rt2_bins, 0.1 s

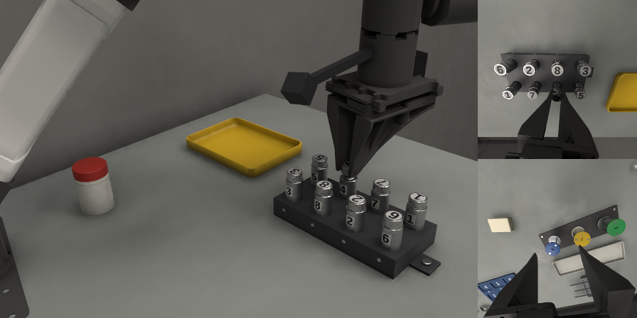R 399 -299 127, -6 -4 -100, -1 100 -4, 75. L 442 162 67, 0 1 -100, -1 100 1, 17. Camera 104 -183 328, 44 77 -47, 85 -52 -4

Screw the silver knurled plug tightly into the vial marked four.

0 128 128 128 128 128 128 0 128 128 128 128 129 85 205
